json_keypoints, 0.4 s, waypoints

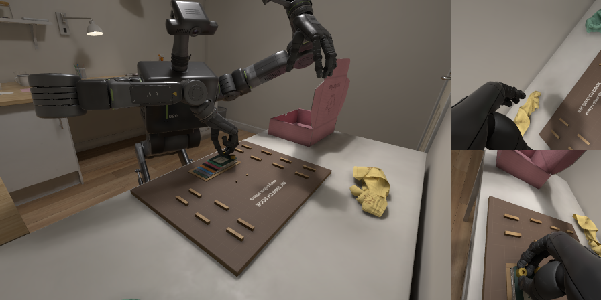R 414 41 803, 0 0 -100, 17 99 0, 5, tips 11 39 123, 24 60 125, 6 57 124, -10 40 63, -21 39 57. L 542 209 1067, 0 0 -100, -100 0 0, 96, tips 15 12 123, 21 -106 124, 4 -106 125, -13 -107 122, -28 -104 102. Camera 1016 -289 1121, -79 44 -42, 47 88 4
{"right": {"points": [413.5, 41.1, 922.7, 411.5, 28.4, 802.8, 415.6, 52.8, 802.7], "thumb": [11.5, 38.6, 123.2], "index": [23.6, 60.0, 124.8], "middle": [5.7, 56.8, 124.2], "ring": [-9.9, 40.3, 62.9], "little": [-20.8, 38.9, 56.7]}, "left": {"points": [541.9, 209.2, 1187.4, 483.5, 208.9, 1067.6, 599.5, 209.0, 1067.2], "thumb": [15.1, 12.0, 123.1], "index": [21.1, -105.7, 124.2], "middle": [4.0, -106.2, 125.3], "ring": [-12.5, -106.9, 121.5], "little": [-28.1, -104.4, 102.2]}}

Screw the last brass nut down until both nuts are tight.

{"right": {"points": [412.3, 41.7, 923.8, 407.4, 32.6, 803.8, 417.1, 50.0, 803.8], "thumb": [18.9, 55.8, 117.1], "index": [21.6, 51.1, 121.8], "middle": [5.5, 48.8, 120.4], "ring": [-9.8, 40.4, 58.3], "little": [-20.7, 39.4, 52.9]}, "left": {"points": [541.8, 209.4, 1187.2, 483.6, 209.2, 1067.3, 599.6, 209.3, 1067.1]}}
